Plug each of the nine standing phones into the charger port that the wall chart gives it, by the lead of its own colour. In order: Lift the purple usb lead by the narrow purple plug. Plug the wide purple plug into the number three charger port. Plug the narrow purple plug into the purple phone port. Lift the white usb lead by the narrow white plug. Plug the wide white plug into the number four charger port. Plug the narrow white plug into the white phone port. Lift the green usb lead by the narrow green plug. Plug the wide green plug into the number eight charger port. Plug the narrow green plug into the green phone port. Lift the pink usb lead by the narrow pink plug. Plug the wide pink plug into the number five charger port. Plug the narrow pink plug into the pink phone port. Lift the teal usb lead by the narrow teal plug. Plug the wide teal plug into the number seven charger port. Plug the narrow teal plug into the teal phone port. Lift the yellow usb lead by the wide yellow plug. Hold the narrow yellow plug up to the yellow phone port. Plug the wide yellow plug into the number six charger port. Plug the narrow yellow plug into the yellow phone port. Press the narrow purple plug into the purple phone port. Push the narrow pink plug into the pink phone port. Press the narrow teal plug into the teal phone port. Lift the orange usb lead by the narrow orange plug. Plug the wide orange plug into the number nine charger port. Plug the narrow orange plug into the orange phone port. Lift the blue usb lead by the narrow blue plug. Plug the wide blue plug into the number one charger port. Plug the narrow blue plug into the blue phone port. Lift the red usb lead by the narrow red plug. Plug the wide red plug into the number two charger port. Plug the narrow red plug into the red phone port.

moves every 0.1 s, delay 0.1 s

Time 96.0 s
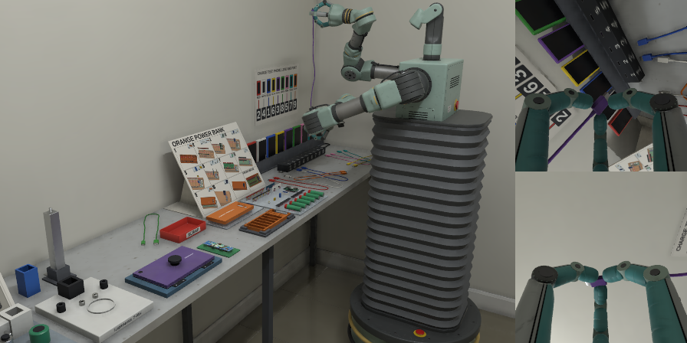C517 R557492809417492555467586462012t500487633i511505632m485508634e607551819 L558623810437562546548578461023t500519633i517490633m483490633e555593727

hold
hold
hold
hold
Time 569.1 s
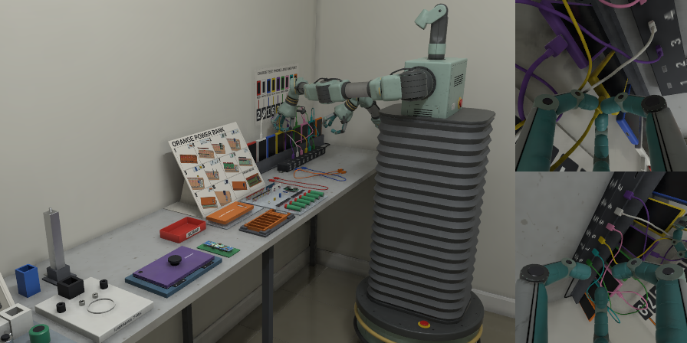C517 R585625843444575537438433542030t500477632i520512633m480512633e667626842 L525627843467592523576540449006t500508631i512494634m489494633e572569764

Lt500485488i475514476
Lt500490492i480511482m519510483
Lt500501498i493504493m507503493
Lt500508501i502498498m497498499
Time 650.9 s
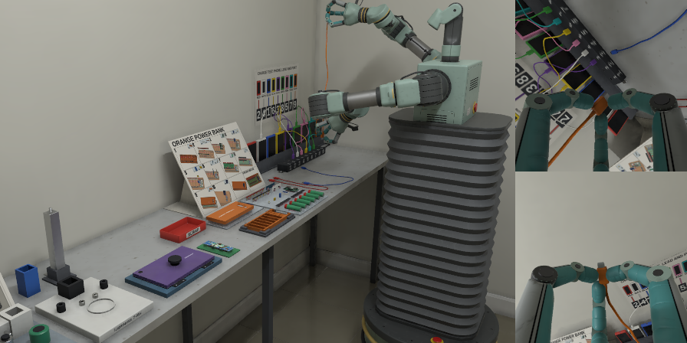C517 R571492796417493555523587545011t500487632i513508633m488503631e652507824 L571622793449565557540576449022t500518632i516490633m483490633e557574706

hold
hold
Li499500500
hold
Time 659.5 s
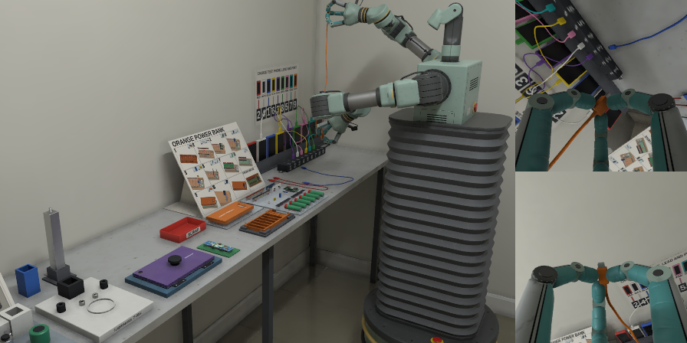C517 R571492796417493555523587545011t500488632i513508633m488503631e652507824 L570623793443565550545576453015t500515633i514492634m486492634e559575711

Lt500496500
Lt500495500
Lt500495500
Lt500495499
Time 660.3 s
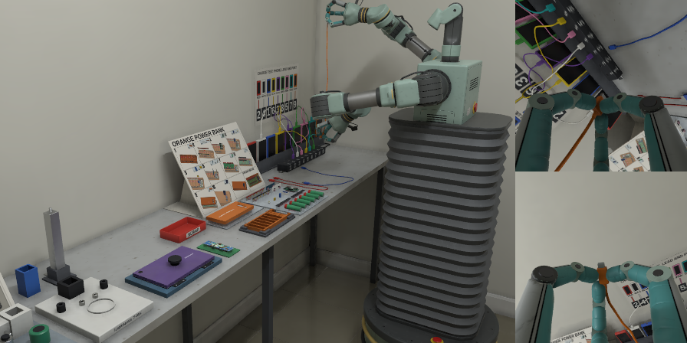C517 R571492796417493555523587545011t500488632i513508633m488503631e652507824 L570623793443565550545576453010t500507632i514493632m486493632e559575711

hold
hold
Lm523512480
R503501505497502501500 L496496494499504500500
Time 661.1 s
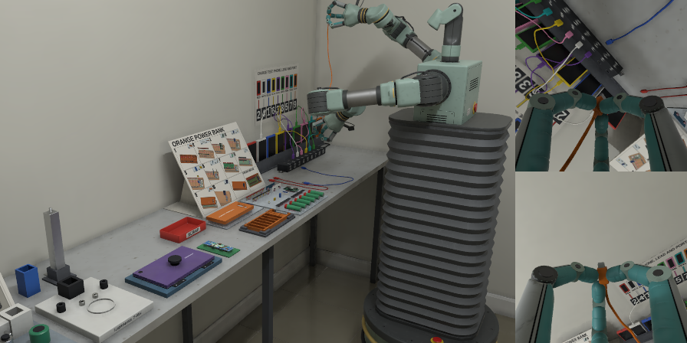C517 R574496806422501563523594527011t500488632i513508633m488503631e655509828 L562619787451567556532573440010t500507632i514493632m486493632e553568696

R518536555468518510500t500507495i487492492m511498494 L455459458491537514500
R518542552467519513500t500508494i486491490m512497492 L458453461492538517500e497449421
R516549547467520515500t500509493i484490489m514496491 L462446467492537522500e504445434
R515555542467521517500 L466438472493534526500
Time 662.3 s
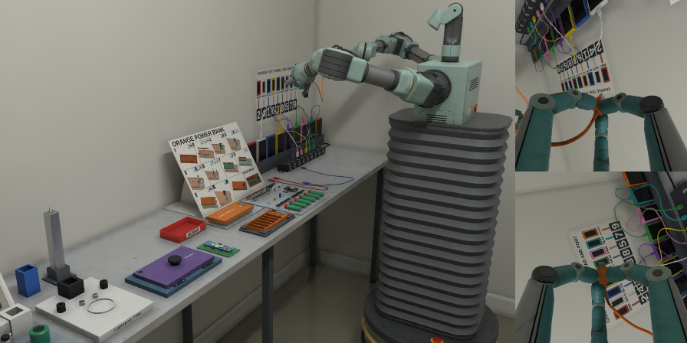C517 R585561841456541580448561440010t500488632i513508633m489502631e661529842 L533553764458535583414513451009t500506632i514493632m486492632e558530645

R498566485480512526500e482541502 L514430512497502544500t500486488m524511479
R496564481480511526500e482544501 L517433516496498544500
R495561477479510526500e483544499 L520437519495495544500
R494557475479509526500 L522441521494493543500
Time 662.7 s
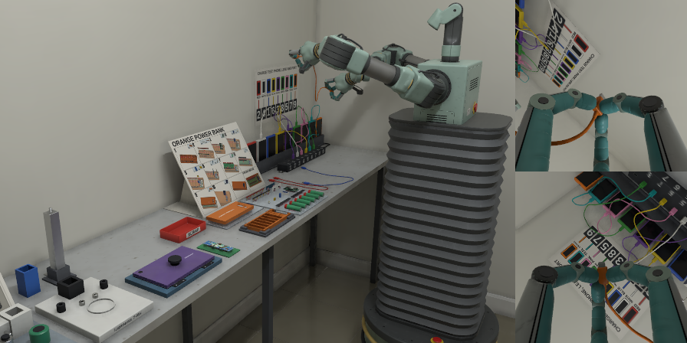C517 R583584835454546576425526439010t500488632i513508633m489502631e655542842 L537529769445513582420465452009t500506632i514493632m486492632e560520651

R493552473479509526500 L523447522492491543500
R493547471478509527500 L525451523491489542500e511463548
R492542466478508528500 L528456526489486541500
R491539463478507529500 L531459529488484539500
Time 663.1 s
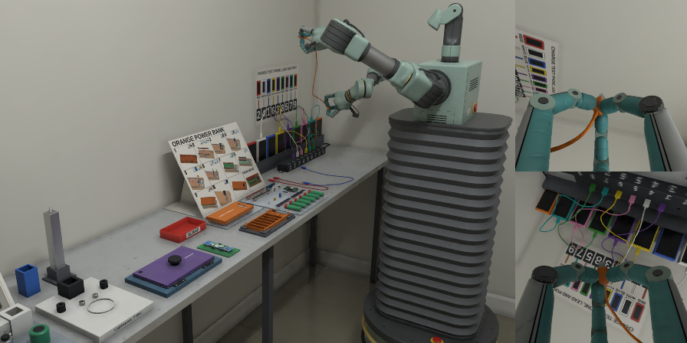C517 R579602825446548569417484446010t500488632i513508633m489502631e650557840 L545511777434489575455426450009t500506632i514493632m486492632e564507666

R489536458478505530500 L535463532486481537500
R488533454477504531500 L538466534485479536500
R487529450476502532500 L541469536484477535500
R487525450477500531500e492549479 L541473536485477532500e547474573
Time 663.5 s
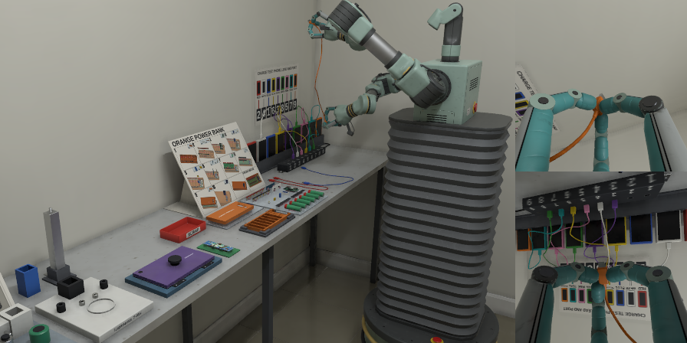C517 R574614809433543560428442461010t500488632i513508633m489502631e646577834 L557499788427470562504408460009t500506632i514492632m486492632e575494690

R489519456481499526500e493537480 L536480531487479526500
R492512466486499520500t500509494i485491489m512496492e494524485 L528486523491484519500i475511478
R496505480492499511500t500502497i492495494m505500496e497512492 L516492512495491510500
Rt500492501i503501498m495506500 L507496504498496504500
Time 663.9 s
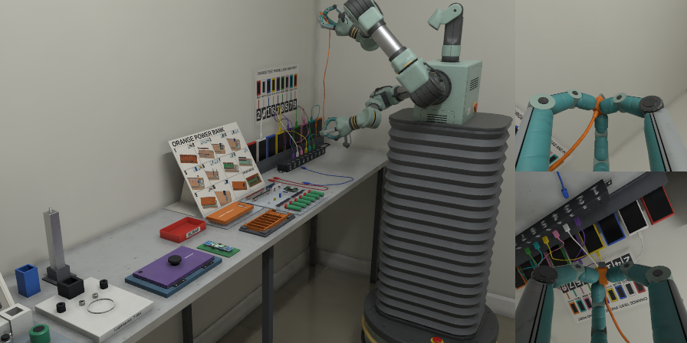C517 R571620797422534553447419474010t500488632i512508633m488501631e644588828 L568493798425458551535409476009t500506631i514492632m486492632e589489708

Rt500487501i510504500m489510502
Rt500486502i511505500m488511502
Rt500491500i509505501m491509502
Rt500497499i504502500m497504500 L501499498
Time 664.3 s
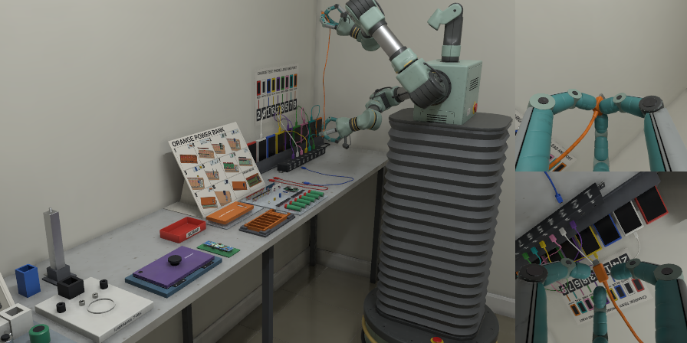C517 R570620796422534552448419475035t500474633i522512632m477512633e644588828 L568493798424458550535409477009t500506631i514492632m486492632e589489708

Rt500500499i500501500
Lt500487489m525511478
hold
hold
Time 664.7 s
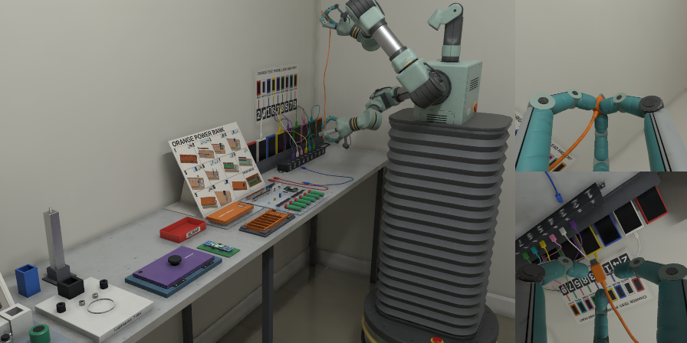C517 R570620796422534552448419475037t500474632i522513632m477513632e644588828 L568493798424458550535409477009t500506631i514492632m486492632e589489708

hold
hold
hold
R500499499
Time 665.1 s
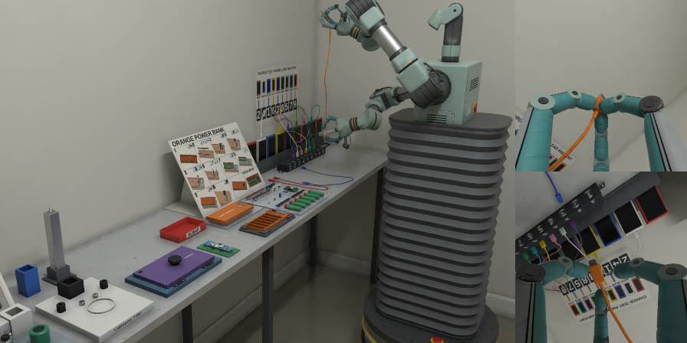C517 R570620796422534552448419475036t500474632i522513632m477513632e644588828 L568493798424458550535409477009t500506631i514492632m486492632e589489708

R500499500
hold
hold
hold
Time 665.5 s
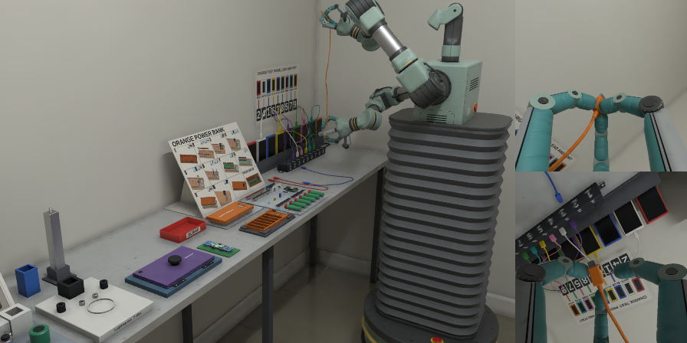C517 R570620796422534552448419475036t500474632i522513632m477513632e644588829 L568493798424458550535409477009t500506631i514492632m486492632e589489708

Lt500488490i474510477m525511477
hold
hold
R506498495
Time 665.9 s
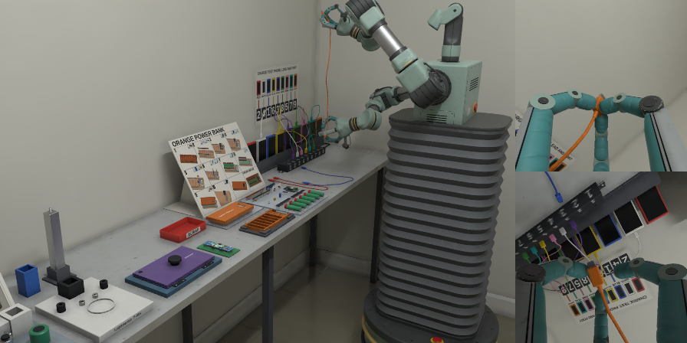C517 R570620796422534552448419475036t500474632i522513632m477513632e644588829 L568493798424458550535409477009t500506631i514492632m486492632e589489708

R512496492499500500500
R520492487495501500500
R524487484490504499500e508521495
R523482484481507498500e508526491
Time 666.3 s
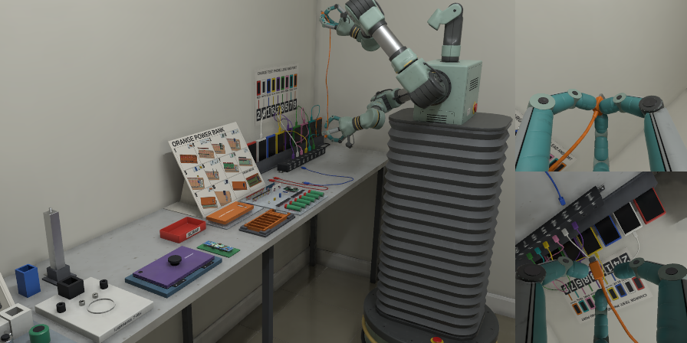C517 R576618793423538551447418480036t500474632i522513632m477513632e646593828 L568493798424458550535409477009t500506631i514492632m486492632e589489708

R518479487474511497500e506527487
R513479491471513496500e503527483
R509480493472514496500e496516486
R507483494475513496500e487485499
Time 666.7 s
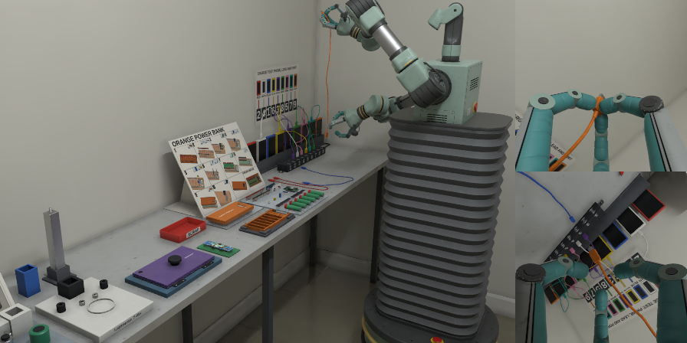C517 R581612789431557546443419515036t500474632i522513632m477513632e648602822 L568493798424458550535409477009t500506631i514492632m486492632e589489708

R506485495479511496500e483459513
R505488496485509496500e485456515
hold
R503497498
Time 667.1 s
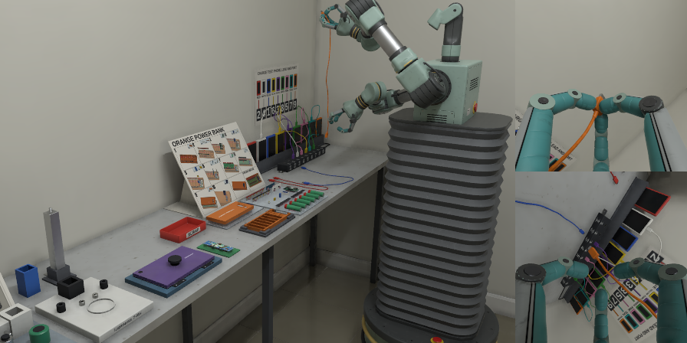C517 R582609788439568540443427537036t500474632i522513632m477513632e642589826 L568493798424458550535409477009t500506631i514492632m486492632e589489708

hold
Lt500489491i474510476m526511476
hold
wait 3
R497506501501503504500e504516495
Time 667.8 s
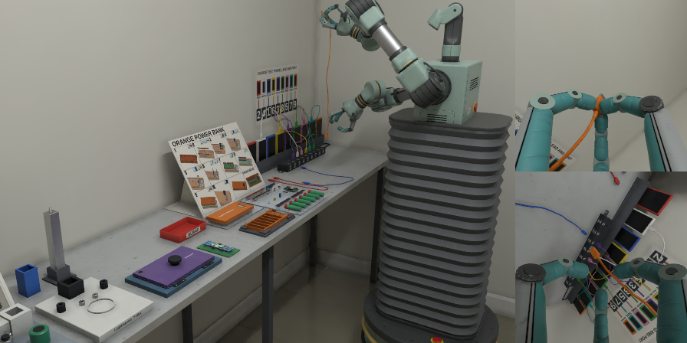C517 R582609788439568540443427538036t500474632i522513632m477513632e642589826 L568493798424458550535409477009t500506631i514492632m486492632e589489708

R492515503502506508500e509532490
R490522505502507510500e513540486
R489523506502508511500
R489523506502507511500
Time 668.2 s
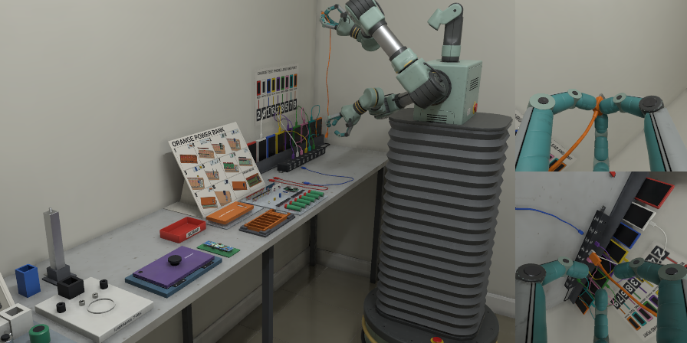C517 R579615791436561546453421540036t500474632i522513632m477513632e646600823 L568493798424458550535409477009t500506631i514492632m486492632e589489708

R490522505503507511500
R493514503
R497506501501502504500
hold
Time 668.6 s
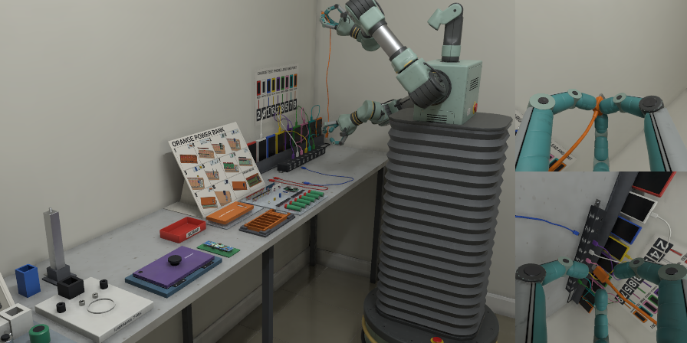C517 R576621792434554552464416541036t500474632i522513632m477513632e648604821 L568493798424458550535409477009t500506631i514492632m486492632e589489708

Lt500489493i473510476
hold
hold
hold
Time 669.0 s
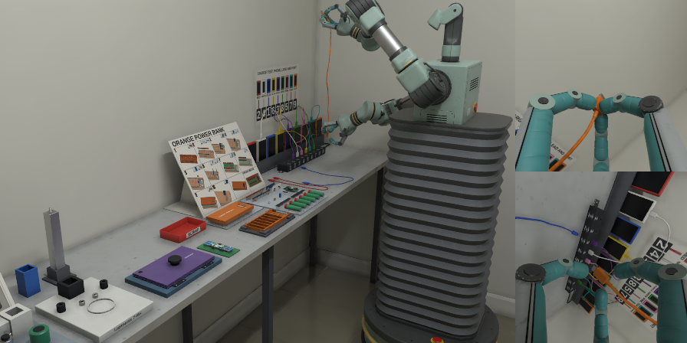C517 R576621793433554552464416541036t500474632i522513632m477513632e648604822 L568493798424458550535409477009t500506632i514492633m486492632e589489708

hold
hold
hold
hold
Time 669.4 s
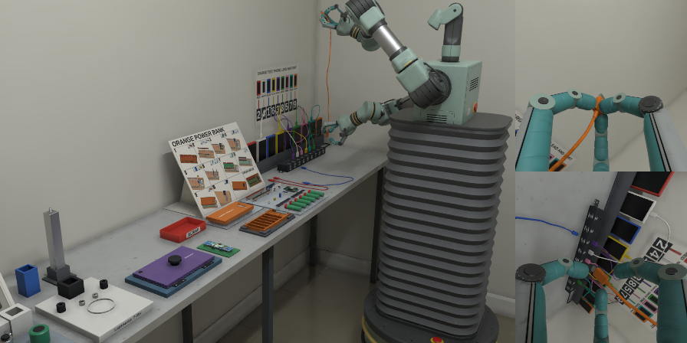C517 R576621793433554552464416541036t500474632i522513632m477513632e648604822 L568493798424458550535409477009t500506632i514492633m486492632e589489708

hold
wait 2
R500499500498504498500t500503500i498498500m503498500
R500499500496508496500t500503499i497498499m503498499
R499499500495511494500t500502500i498499500m502499500
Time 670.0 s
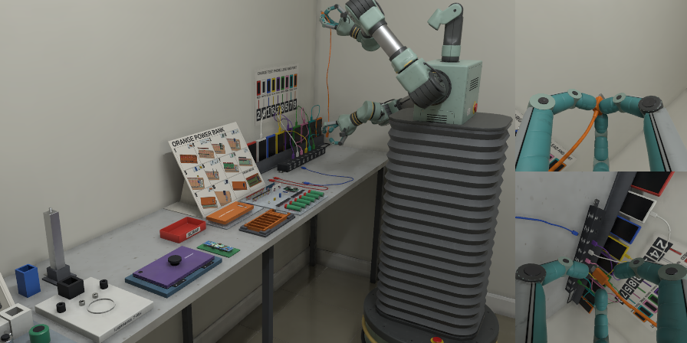C517 R576621793435555553464417543034t500475632i522513632m478513632e647606820 L568493798424458550535409477009t500506632i514492633m486492632e589489708

R497497499495511494500t500503499i496498498m504498498e496530463
R498498500495511495500t500503501i497498501m503498501e502543449
R501499501497508496500t500503501i497498501m503498501 Lt500490493i473510475m526510476
R503501501t500503501i497498501m503498501
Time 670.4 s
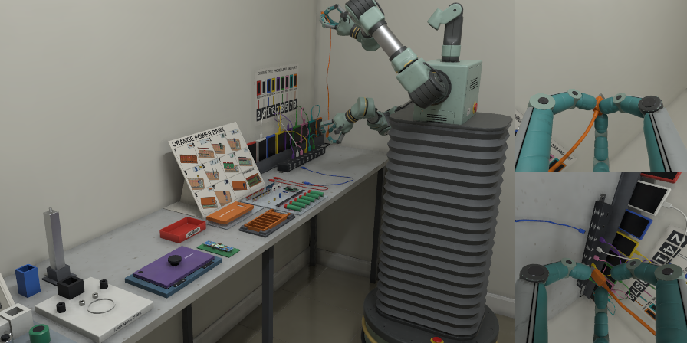C517 R575622793446563556465423553026t500479632i518511632m482511632e647619804 L568493798424458550535409477009t500506632i514492633m486492632e589489708

Rt500504500i497498500m504498500
Rt500500499i499499499m501499499
Rt500503498i494497497m505497497
Rt500499500i499500500m501500500
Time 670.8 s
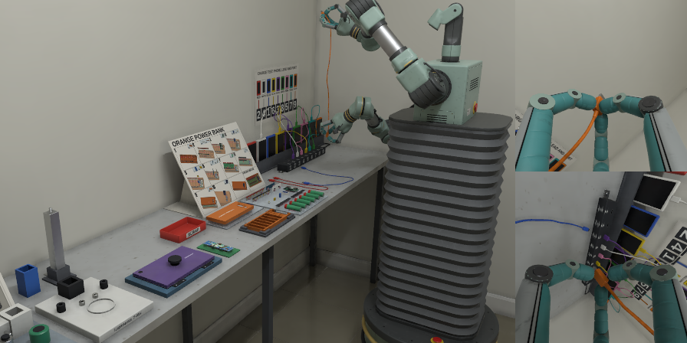C517 R575622794449564557465423554020t500481632i515509632m485509632e648620803 L568493798424458550535409477009t500506632i514492633m486492632e589489708

Rt500504499i495497498m505497498
Rt500506497i492495495m508495495
Rt500509495i489494492m511494492
Rt500499502i502502502m498502502
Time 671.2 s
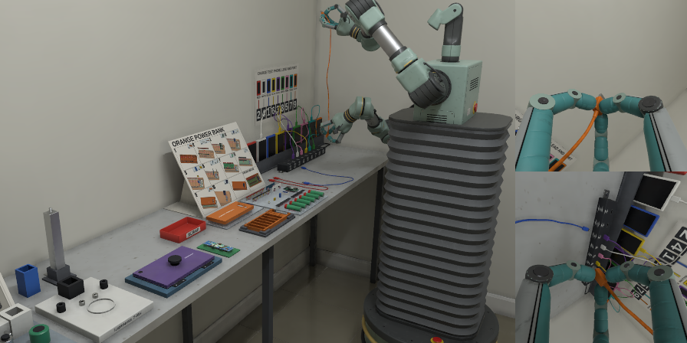C517 R575622794449564558465423554011t500486630i512506630m488505630e648620803 L568493797424458550535409477009t500506632i514492633m486492632e589489708

Ri503504503m497504504
Rt500495504i504504503m497505504
Ri502503502m498504503
Rt500499500i501500500m500501500
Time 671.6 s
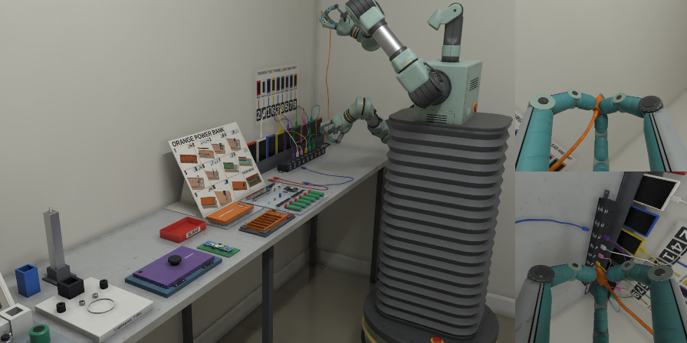C517 R575622794449564557465423554018t500483633i515509633m485509633e648620803 L568493798424458550535409477009t500506632i514492633m486492632e589489708

Ri499499500m500499499
Ri499499499
Rt500501500
hold
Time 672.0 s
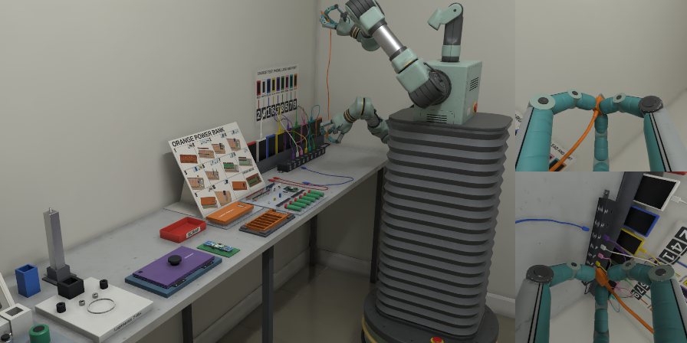C517 R575622794449564558465423554018t500483633i515508633m485508633e648620803 L568493797424458550535409477009t500506632i514492633m486492632e589489708

hold
Lt500491493i472509474m527510475
hold
hold
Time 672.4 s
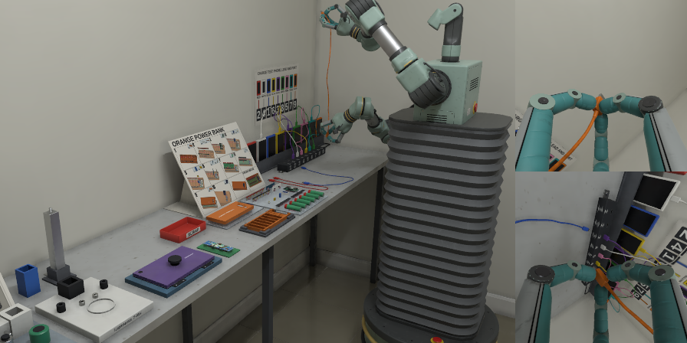C517 R575622794449564558465423554017t500484633i514508633m485508633e648620803 L568493797424458550535409477009t500506632i514492633m486492632e589489708

R501498500 Lt500491494i473509475m526509476
R500497501e499499501
hold
Lt500492494m527510475
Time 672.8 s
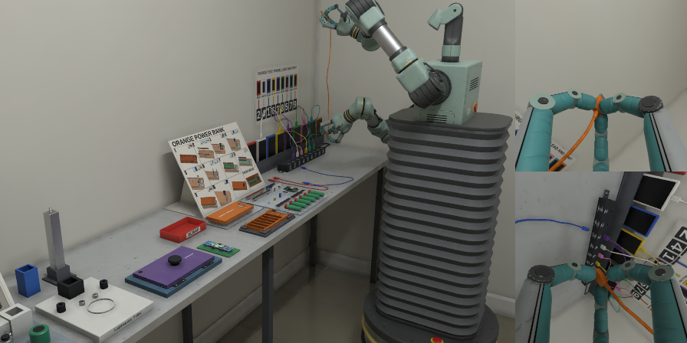C517 R575622794449564558465423554017t500484633i514508633m485508633e648620802 L568493798424458550535409477009t500506632i514492633m486492632e589489708

hold
hold
Rt500505500i496498500m505498500
hold
Rt500505500i496498500m505498500
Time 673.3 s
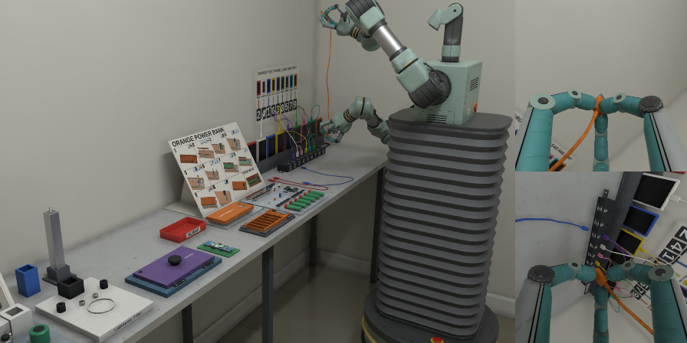C517 R575622794449564558465423554014t500486633i513508633m487508633e648620802 L568493797424458550535409477009t500506632i514492633m486492632e589489708

Rt500505500i500500499m500500499
Rt500500499i498499499m502499499
Rt500506495i489494492m511494492
Rt500511490i481489484m519489484
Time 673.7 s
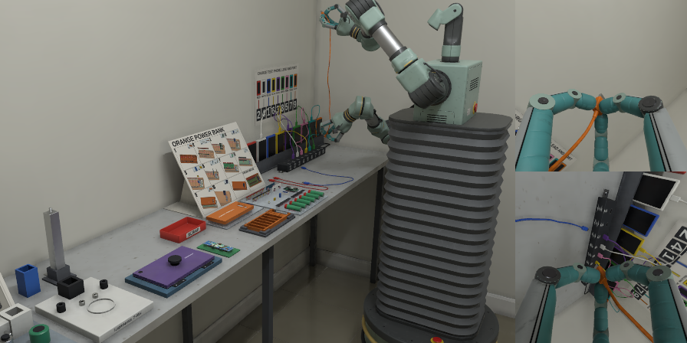C517 R575622794449564557465423554010t500490633i513507633m487507633e648620802 L568493797424458550535409477009t500506632i514492633m486492632e589489708

Rt500516487i476487477m524487477
Rt500515488i477488478m523489478
Rm523489479
hold
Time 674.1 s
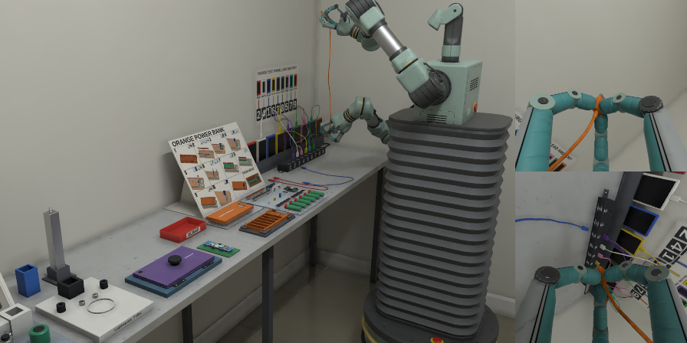C517 R575622794449564558465423554007t500491631i512506632m489505632e648620802 L568493797424458550535409477009t500506632i514492633m486492632e589489708

hold
Lt500492495i472509474m526509476
hold
L498501493501501498500
L492506483502502494500i472508475m527509475
L482513468503504488500
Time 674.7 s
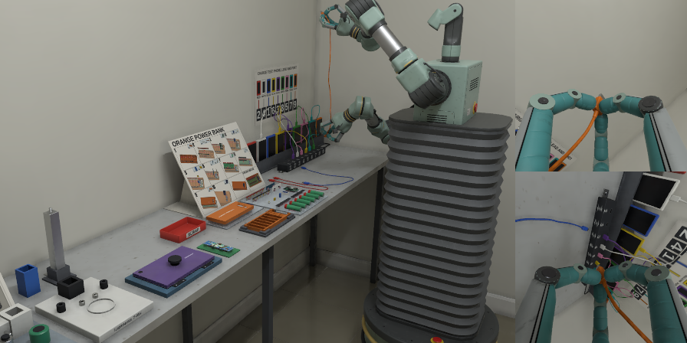C517 R575622794449564557465423554007t500491631i512506632m489505632e648620802 L567494796424459550533409475009t500506632i514492633m486492632e588489706

L473522454505505482500
L466529444508506476500t500493495m526509476e463514442
Rt500514489i476488478m524490479e500499501 L464534440511507473500e463520436
L466538442513506470500
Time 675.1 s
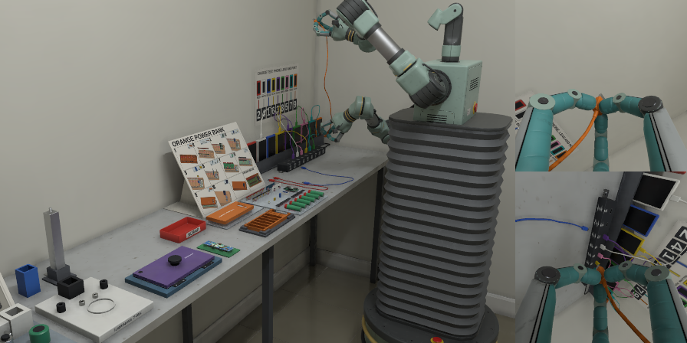C517 R575622794449564557465423554007t500491631i512506632m489505632e648620802 L555503779419475553507406466009t500506632i514492633m486492632e576493688

R502498500500499500500e502501501 L468542444515505468500i472508474m527509475
R502497502500498500500e502498506 L470545448517503466500
R503497504500496500500 L472548452520502464500
R503496505500495500500 L476550458521500463500i472508475
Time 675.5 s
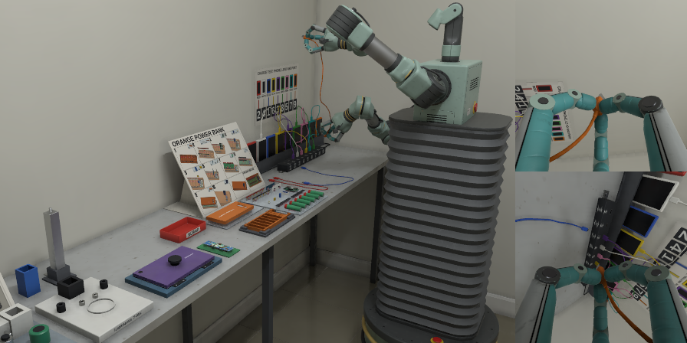C517 R575621795447564556464423553007t500491631i512506632m489505632e649621803 L544520760417498555468420449009t500506632i514492633m486492632e565505665

R504496505500495499500 L479551463522498463500
R504496506500494499500 L483551470523495463500
R504496507500493499500t500515488i476487478m524487478 L486552475523492464500i472508474
R504496508500492499500 L490552481523490465500e492529481
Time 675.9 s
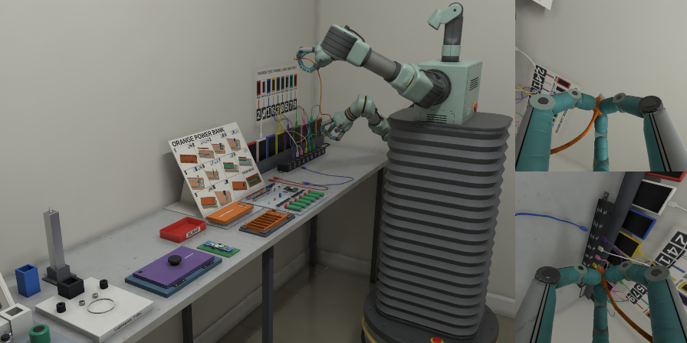C517 R575621796444564553459424550007t500491631i512506632m489505632e650617810 L536539748418521554443458430009t500506632i514492633m486492632e560519651

R505496508500492499500 L494552486523489465500
R505495508500491499500 L497552491523487466500t500493496
R505495508500491499500e509480530 L499552495522485466500
R504495509500490500500 L502552499522482467500
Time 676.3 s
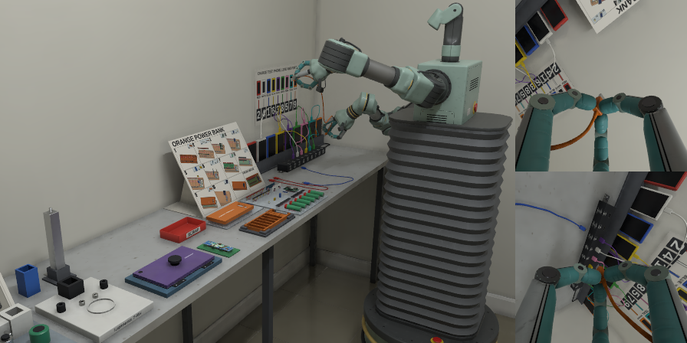C517 R576620799440565547453424545007t500491632i512506633m489505633e653612819 L534559744424540551446504416009t500506632i514492633m486492632e558528648

R504495510501490500500 L504552502522479468500
R505495510501490500500 L506552506521476470500
R505494510501490500500 L507553508521474472500
R505494510501490500500 L509552510520472474500t500484486i476514479m524514479e489517536
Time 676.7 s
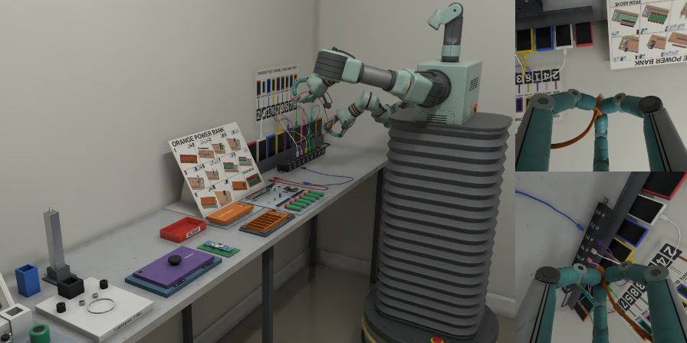C517 R577618802435564540448424538007t500491632i512506633m489505633e658606828 L535578745429556543479541411009t500506632i514492633m486492632e554535655

R505494510501489500500 L510553512520470476500
R505495510501489500500 L511551514519468478500i476514478
R505495510501489500500 L513552516519466479500i475514478m525514478
R505495510501489501500 L514551518519465481500i475514477
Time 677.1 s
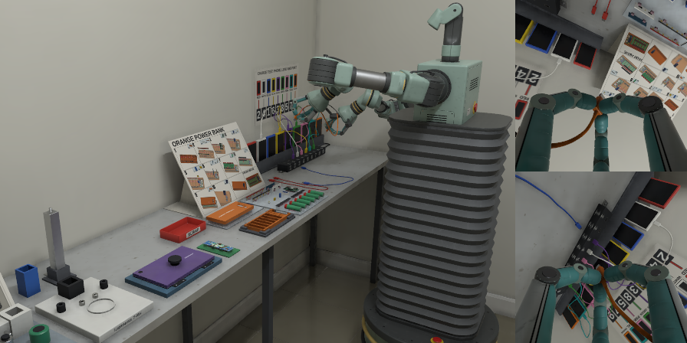C517 R578617806430564532444423530007t500491632i512506633m489505633e665602835 L539598749433567531526560425009t500506632i514492633m486492633e551541669

R505494510501489501500 L515552520519464483500
R505494510502489501500 L516552522518463485500
R504494510502489501500 L518552523518463486500
R504495509502490501500 L517547522516466488500
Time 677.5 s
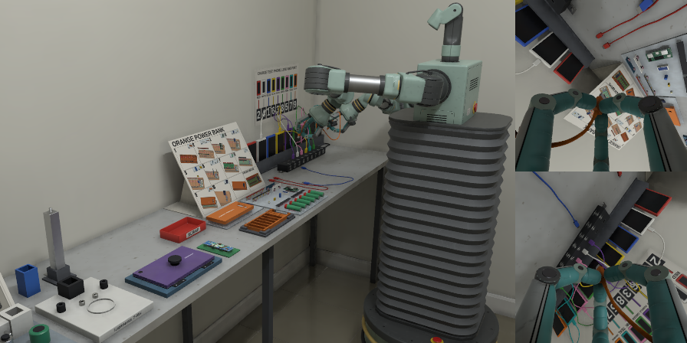C517 R580616809426563524441422521007t500491632i512506633m489505633e673598840 L544617757436575517565564459009t500506632i514493633m486492633e550551688

R504495507502492502500e517490511 L515538518514471491500
R503496504501494501500 L511525513509480495500
R502497501 L506512506505489497500
R501498500500499500500
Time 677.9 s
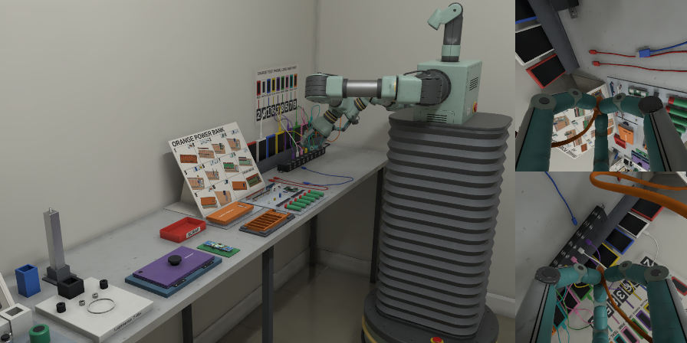C517 R580614811423562518440421515007t500491632i512506633m489505633e678595844 L548628762439579509578562487009t500506632i514493633m486492633e553557698

hold
L501499498
L501499499
Re499508496
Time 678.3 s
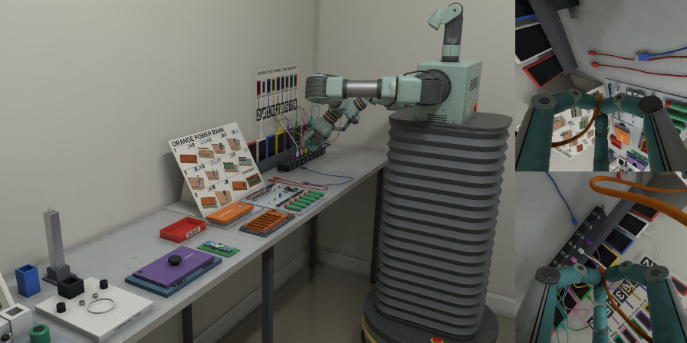C517 R580614811423561519440421515007t500491632i512506633m489505633e678595844 L548628762439579509578561488009t500506632i514493633m486492633e553558698

Re500521489
Re499533481
Re499538476
Re498539472
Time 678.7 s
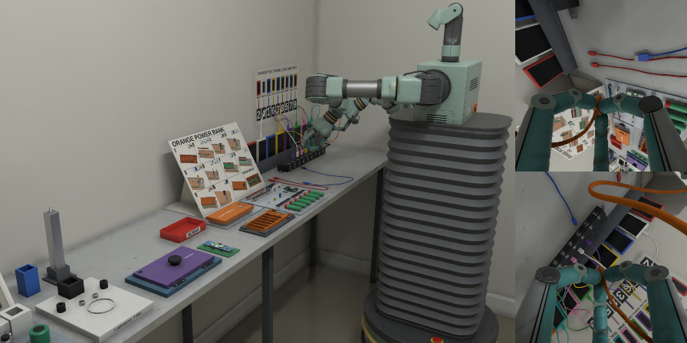C517 R580614811423562518440421515007t500491632i512506633m489505633e678604839 L548628762439579509578561488009t500506632i514493633m486492633e553558698

Re496539469
Re494539465
R500499499e492538462
Re490535459
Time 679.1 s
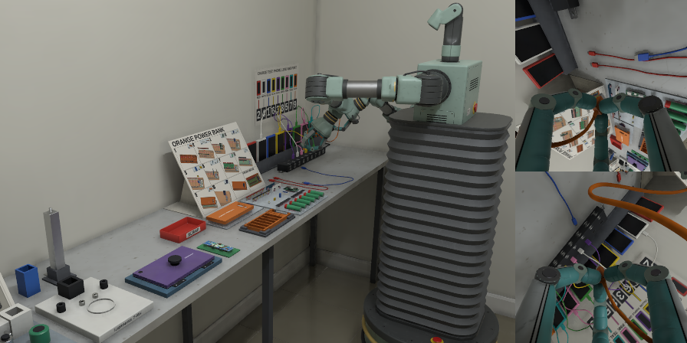C517 R580614811423562518440421515007t500491632i512506633m489505633e676618827 L548628762439579509578561488009t500506632i514493633m486492633e553558698

Re489533456
Re489528458
hold
hold
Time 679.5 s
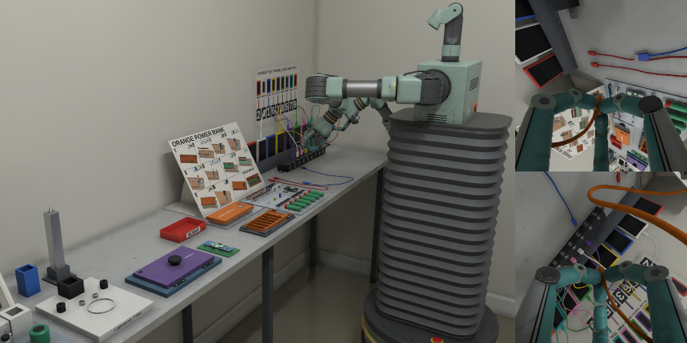C517 R580615811423562518440421515007t500491632i512506633m489505633e673628814 L548628762439579509578561488009t500506632i514493633m486492633e553558698

hold
hold
B501500498
B503499490
B506499478
